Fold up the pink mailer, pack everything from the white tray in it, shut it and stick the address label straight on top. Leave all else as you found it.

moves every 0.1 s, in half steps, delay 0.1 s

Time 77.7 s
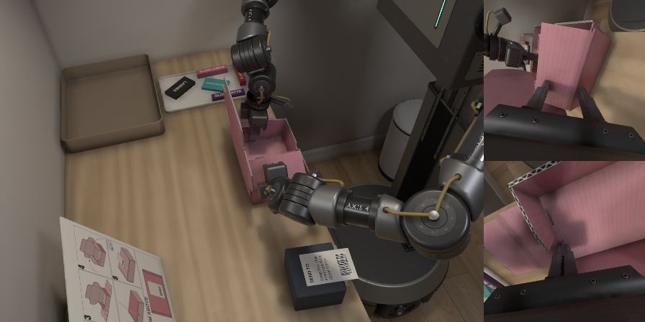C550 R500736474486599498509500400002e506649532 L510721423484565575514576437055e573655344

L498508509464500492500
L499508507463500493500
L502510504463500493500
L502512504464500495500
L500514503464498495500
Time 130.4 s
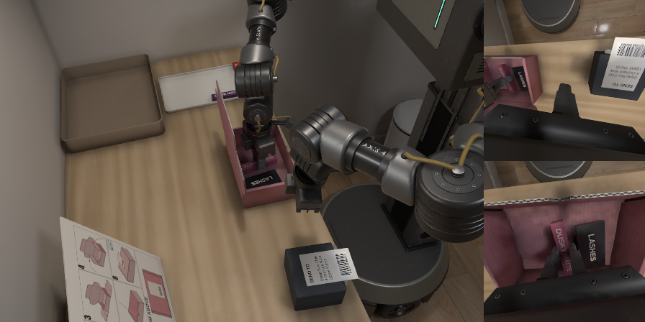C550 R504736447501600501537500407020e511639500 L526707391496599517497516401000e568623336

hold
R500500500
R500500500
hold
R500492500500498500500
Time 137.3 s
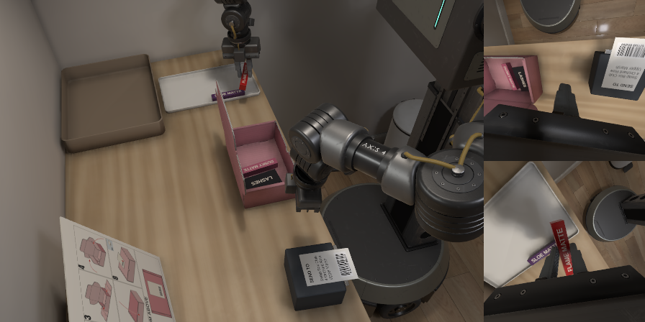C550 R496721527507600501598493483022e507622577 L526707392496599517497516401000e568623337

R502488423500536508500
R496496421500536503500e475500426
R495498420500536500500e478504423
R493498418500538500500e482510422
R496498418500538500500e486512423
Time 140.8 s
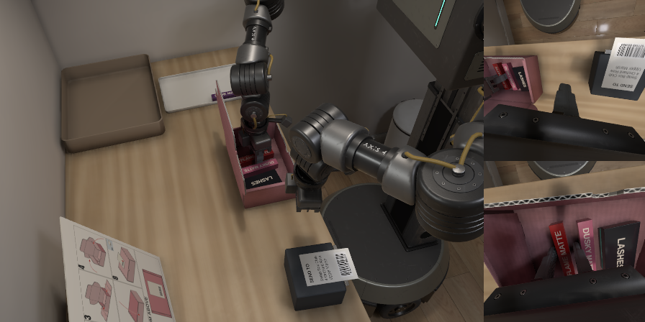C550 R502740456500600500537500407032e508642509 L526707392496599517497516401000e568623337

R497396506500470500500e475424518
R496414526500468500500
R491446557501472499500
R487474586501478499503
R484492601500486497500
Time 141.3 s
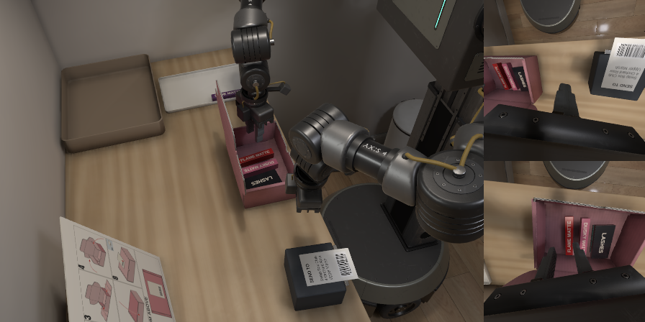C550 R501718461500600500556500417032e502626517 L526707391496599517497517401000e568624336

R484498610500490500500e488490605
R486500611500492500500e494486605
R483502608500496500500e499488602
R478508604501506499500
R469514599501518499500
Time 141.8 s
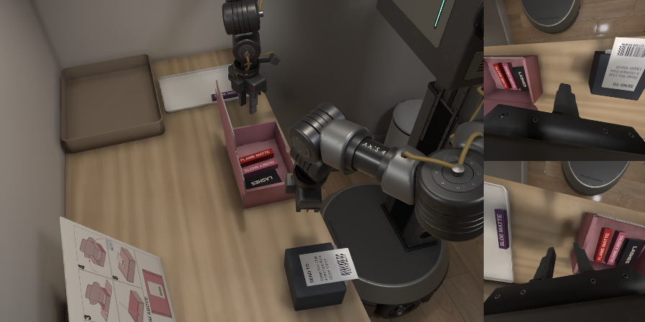C550 R497717488500600500564500423035e499622543 L526707392496599517497516401000e568623337

R462520595500530500500
R459524593500536500500
R459524590500538500500e517510564
R462522584500538500500e517506556
R465520577500536500500
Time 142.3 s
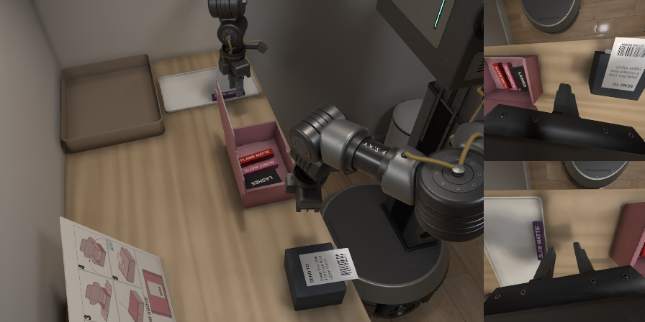C550 R487722512500600500543500410035e503625564 L526707392496599517497516401000e568623336

R472516561500528500500
R482510541501516501500
R491506522501508501500
hold
hold
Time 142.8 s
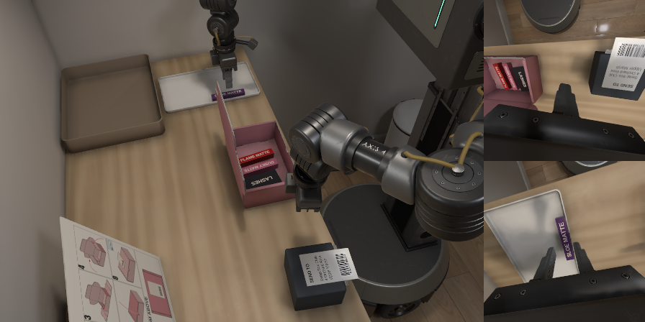C550 R481726526500600500523500403035e506626572 L526707392496599516497516401000e568623337

hold
hold
R500524494500498500500
R498546490
R500550492500498500500
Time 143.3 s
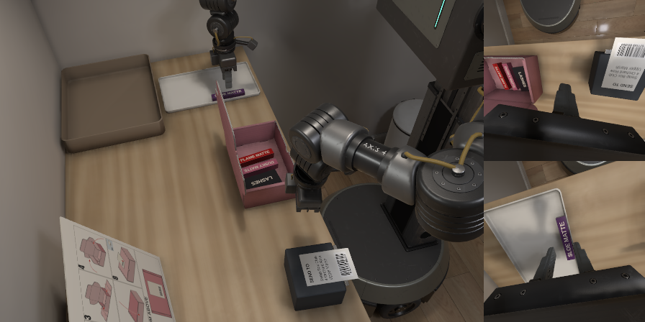C550 R481728526500600500523500403035e506627572 L526707392496599516497516401000e568623337

R498536496
R500528500
R503526500
R500518500
hold
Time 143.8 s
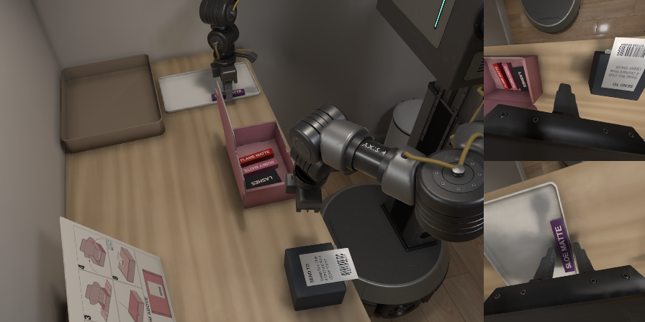C550 R481737525500600500524500403035e506634568 L526707392496599517497516401000e568623337

R500500500
R503500500500500500495
hold
hold
hold
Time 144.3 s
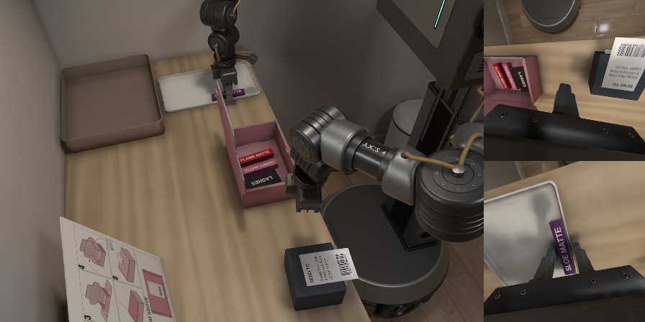C550 R481739525500600500524500403034e506635568 L526707391496599517497516401000e568623337

R500498500500500500495
hold
R500500500500500500495
R500500500
R500500500500498500495
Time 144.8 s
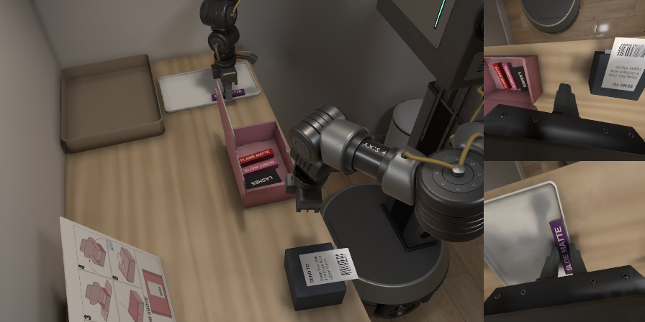C550 R481738525500600500524500403021e506635568 L526707391496599517497516401000e568623337

hold
R500500500500500500495
hold
R500500500500500500504
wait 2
R504462493500498500500e493470502
R510428480500492500500
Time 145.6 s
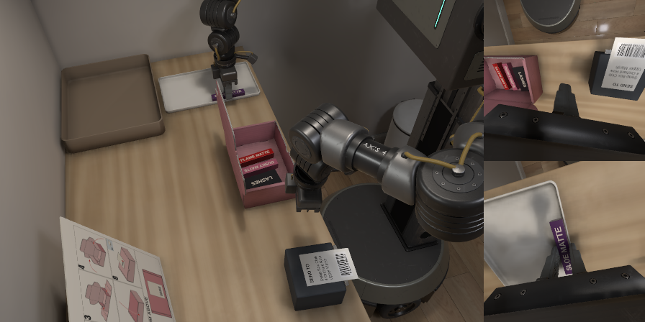C550 R481738525500600500525500403020e506635568 L526707392496599517497516401000e568623337

R522422449500478500500
R536444425500468500500
R541454410500462500500
R542458409500460500500e480474436
R542458409499460499500e481472432
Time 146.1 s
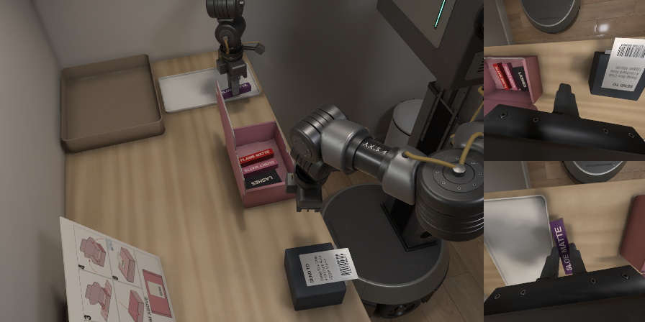C550 R487723511500600500544500410020e503626563 L526707392496599516497516401000e568623337

R542462409501464499500e484474423
R533474401501478499500
R523486394500496500500
R517496389499508499500
R513502393500512500500
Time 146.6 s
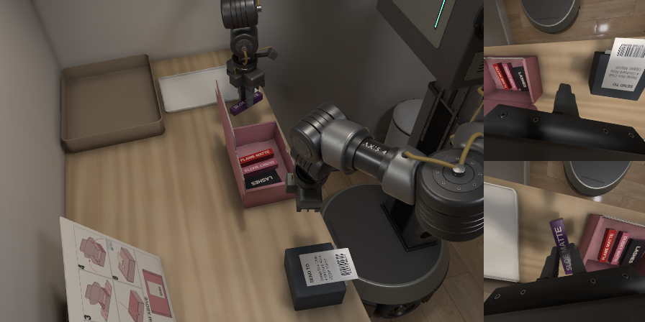C550 R497715486500600500563500423020e499621541 L526707392496599516497516401000e568623337

R511510410500514500500
R510518433499514501500
R507518460499512501500e508512461
R503512479
R501504493500504500500
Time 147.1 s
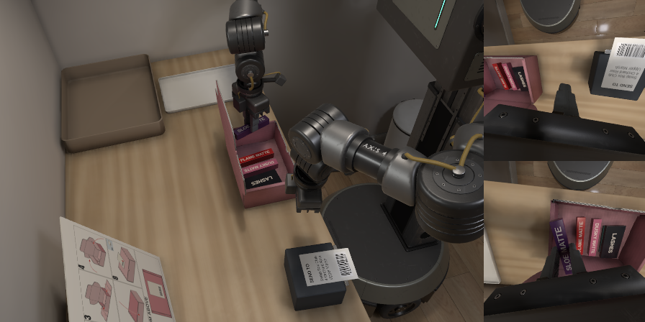C550 R499718466500600500554500416020e501625522 L526707391496599517497516401000e568623337

hold
hold
hold
R500530500500508500500 L463488499509502502500
R500562500500518500500 L423478498514504505500
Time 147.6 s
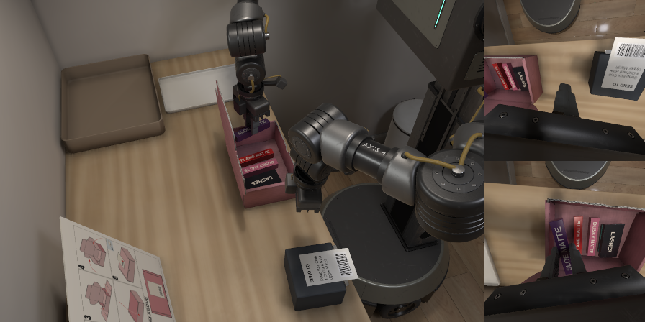C550 R499719465500600500552500415020e501626520 L526707391496598517497517401000e568623337

R503580500500524500500 L401474499519504506500
R500576500499522501500 L398474502519506506500
R501562501499516501500 L401476508519506506500
R501544501499510501514 L407480516519504506500e461492537
R501524501500504500508 L421494534519504506500
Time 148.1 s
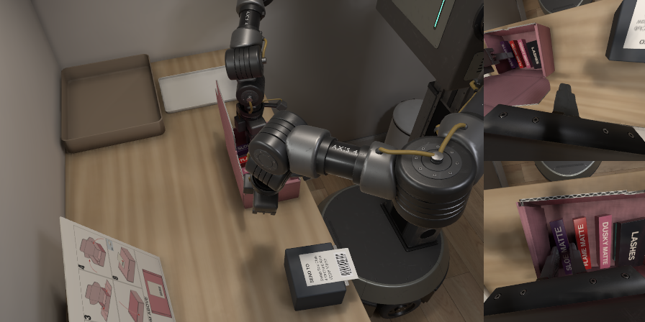C550 R500737465500600500537500407020e504638519 L501701392493594533491533406000e561622342

R500502500 L437512551517504508500
R500462500500494500500e490468505 L453526563517504508500
R500428500499488501500e482444511 L468530562516504506500
R500410500500478500500 L481522548510502504500
R502416504500474500500 L490514532506502503500
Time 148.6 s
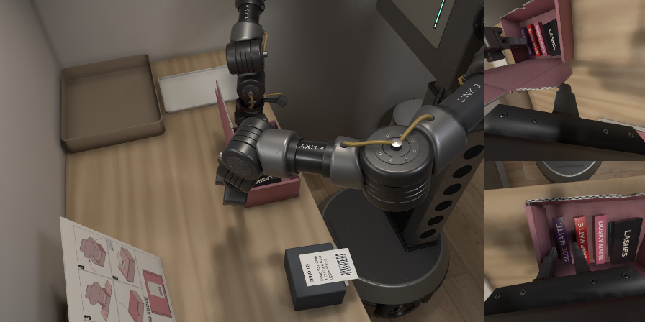C550 R500729465500600499542500409028e503635519 L488705405490587547486546412000e552627352

R498444520500488500500 L496506513503500503500
R495476536500510500504
R494496543501520499500 L500500500
R493498537501520499500
R497498527500514500500
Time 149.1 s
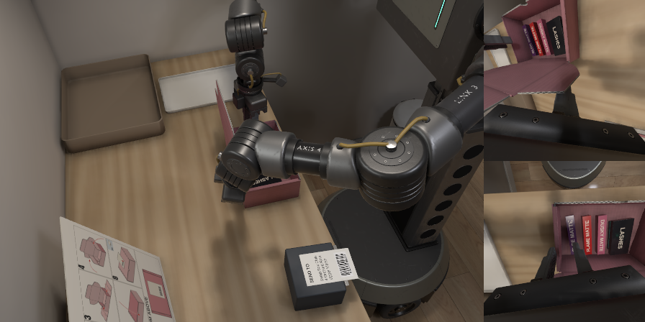C550 R499720472500600500542500409032e501627527 L487706408489586549485547413000e551629354

R497498516500508500500
R500500506500504500500
hold
hold
hold
R500534503500516500497 L500500500
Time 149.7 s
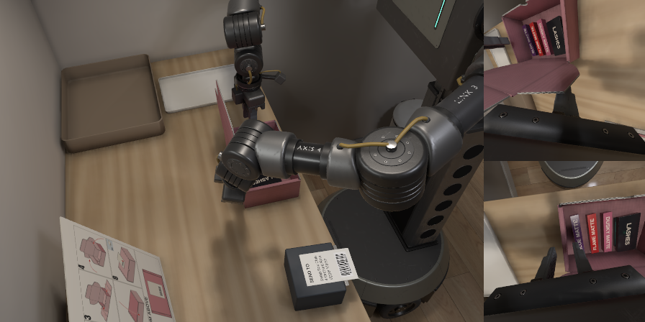C550 R498719474500600500536500407032e500627530 L487706408488586549485547413000e551629354

R500564503501528499492
R500570503501524499500e511546491 L499502499
R499546499500510500484e507526493
R500524500e503510497 L499502499
L499500499
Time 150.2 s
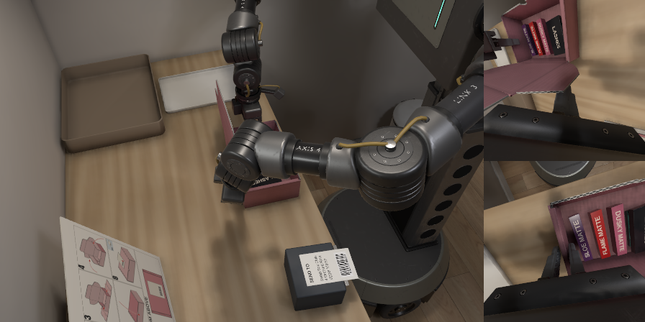C550 R498731475501600500523500403010e502635529 L487707407488586549485547413000e551629354

hold
L499500499
R501506501500500500497 L511500497
R501508501 L527498494
R501514501 L540498498497496506500
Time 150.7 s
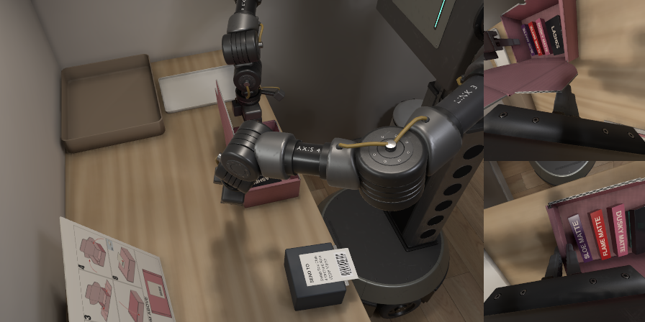C550 R498731475500600500523500403009e502635529 L487707407488586549485547413000e551629353

R501518501 L544498505496492513500
R501520501 L543498515497488519500
L538496524495486523500
L530496535496486526500e541518470
L523498543494484527500e529522483
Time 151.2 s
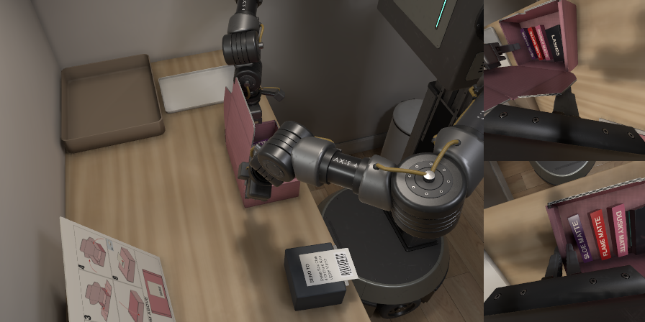C550 R498732474500600500523500403009e502635528 L498706409474586544487542410000e563633342

L514502550496484529500e515530498
L504510555496484529500
L493514553494484530500
L483516552494484530500
L474520549494484527500
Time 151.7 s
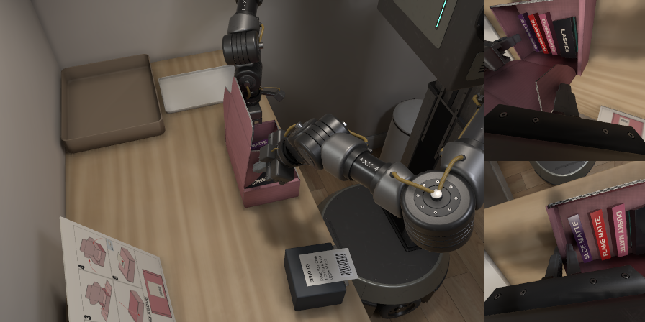C550 R498732474500600500523500403009e502636528 L501706419447578533491534406000e567641342

L467520543494484527500
L463516531494484527500
L463516520493486526500e504552531
L465512512495488523500e501538525
L468508506497490519500e500528521
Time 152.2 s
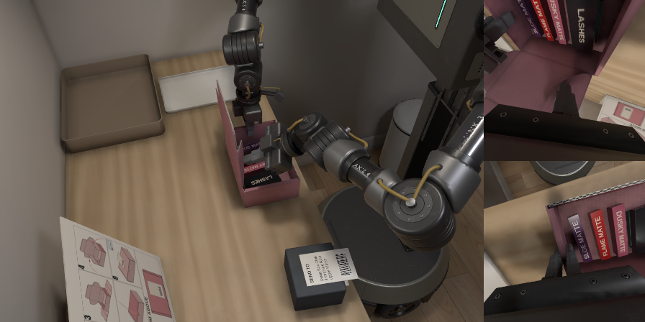C550 R498732475500600500523500403009e502635528 L494710429426564521497528404000e567656350

L469506501498494511500
L467506500
L476504500
L492500500499502499514
R502518504 L531488496494512497507
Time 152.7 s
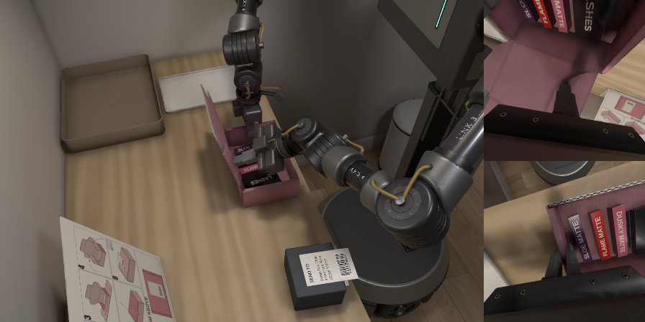C550 R498732474500600500522500403009e502636528 L488711429420558516499526403000e566659353

L566472490491524498509e529466450
L570462488490532496500e524446444
L549454496491536495503
L530452503490536493500
L517450508487536494505
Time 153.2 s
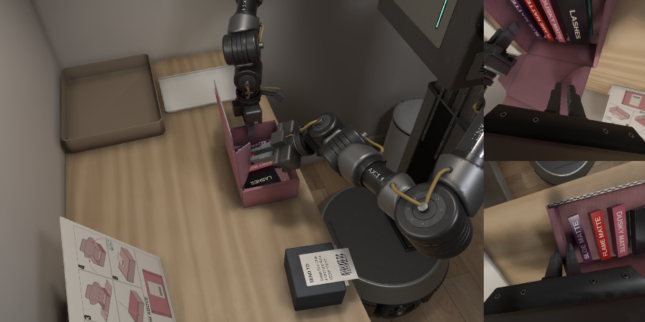C550 R498732474500600500522500403009e502636529 L501703427426561527481520404013e571650344

L515450508487538494500
L513450506488536492504
L514450505488536492500
L514448505487536494505
L514448505487538494500
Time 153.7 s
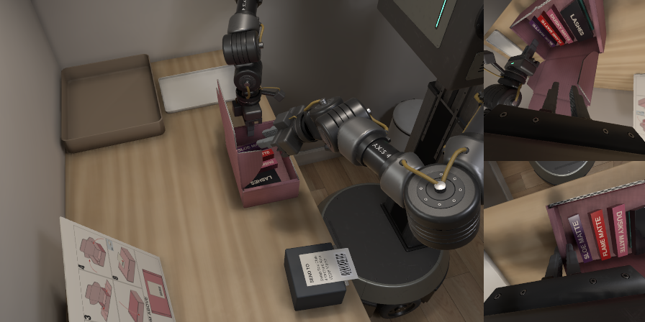C550 R498732475500600500522500403009e502635529 L506690429439567542453512413022e567633339

L514448505487538491504
L507450507487536491500e479430508
L498452509487536494505e478436512
L484456515487536494500e469442523
L470458518488536492505e462446533
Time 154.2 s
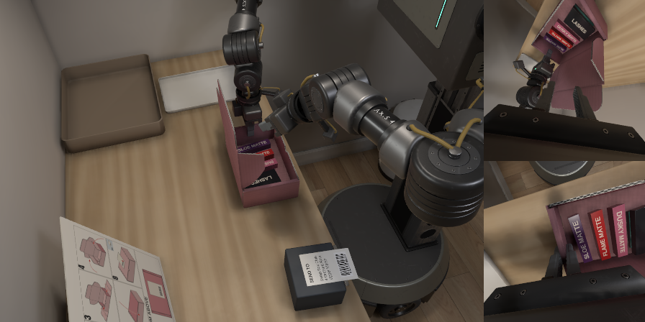C550 R498732475500600500522500403009e502635529 L509677431458575551428506431036e563616340

L464462522488536492500e458448540
L460462520488536495504
L446474521488536495500
L430488520488534495505
L420500519490532493500
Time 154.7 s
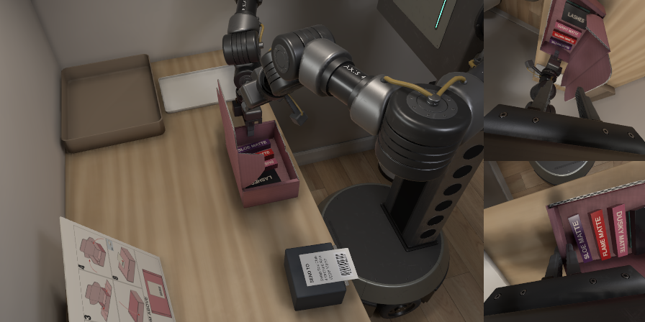C550 R498732475500600500522500403009e502636529 L500667436479582553410505457045e552604351

L422504518491528495500
L441504511494518497500
L464502507494510500500
L483502501497504500500
hold
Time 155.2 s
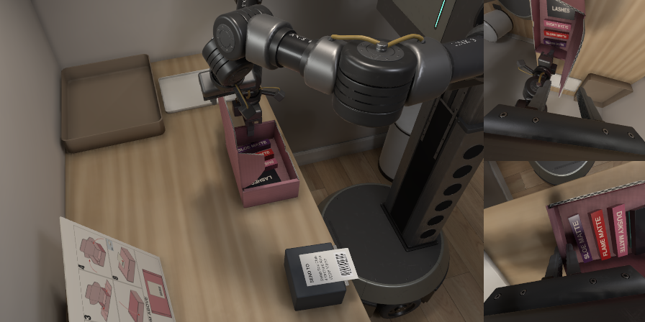C550 R498732475500600500523500403009e502636529 L485667440493586550403506477050e541599369

hold
hold
hold
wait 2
L494504500
hold
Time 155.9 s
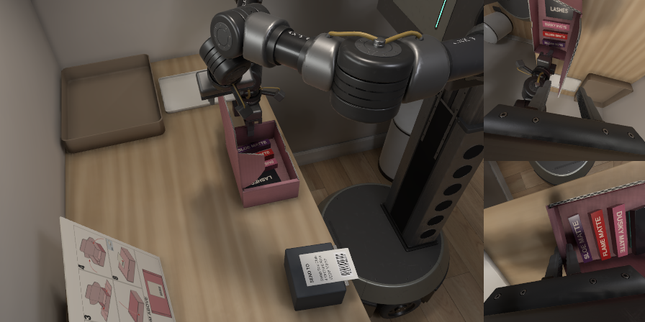C550 R498732475500600500523500403009e502636529 L484667440493586550403506477050e540599370

hold
hold
R502518504501498499517 L503540503499500501495
R502512504 L507576504499500504480
R502478504499498499500 L507588501e500548492
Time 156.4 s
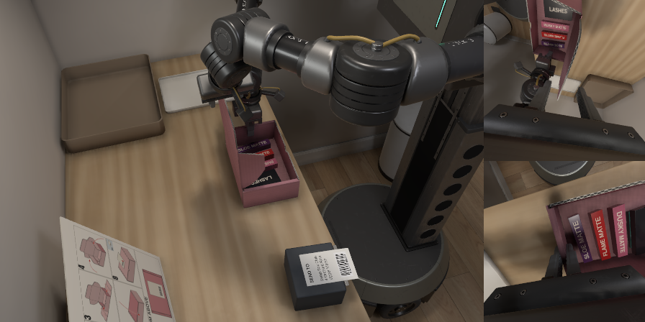C550 R498732475500600500523500403009e502636528 L485672440493587549403505477042e540600370

R496434507496498499507 L503572500500500503474
R485410522492496500500 L504540501
R481424545487490499492 L506514503500500500484
R472436561482486499500
R464446570477486498496
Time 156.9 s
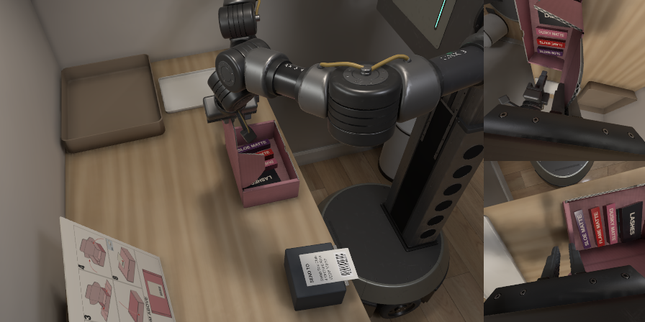C550 R495717481501600493528493404018e500627539 L486684440492586550403504477003e540609369

R458448573476486497500
R460450571476484497496e523468615
R455452556476484500500
R448456534476484500500
R433466496476484497500
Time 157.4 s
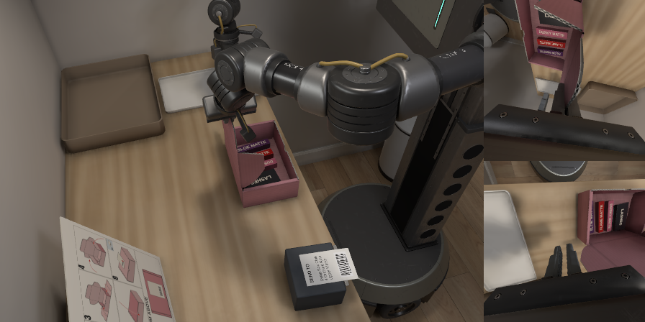C550 R484704497504596473540473412010e504619568 L485684440492586550403504477002e540609369

R425478461476484497496 L499500499
R439498434477486498500 L499500499500500500500
R462514420482488499495
R486530414483490501500
R502536418486492501500
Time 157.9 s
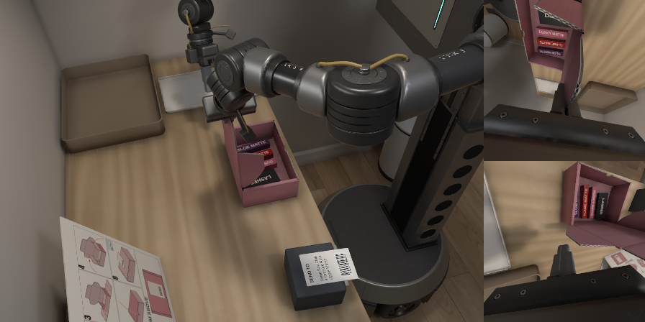C550 R470702484511589456550457425000e502621562 L485684440492586550403504477002e540609369

R519526455492496500500e499522480
R530510497 L500500500
R538500521499504507500
R545498519496508513500
R549498509495512520500
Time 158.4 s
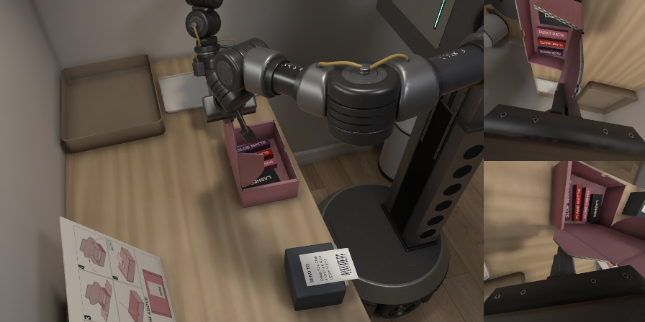C550 R476706478509587451552454428000e502626560 L485684440492586550403504478002e539609369

R551500498494514524500
R547500484493516526500
R544500475494516527500
R538506464494516527500
R529512459493516529500e503536484
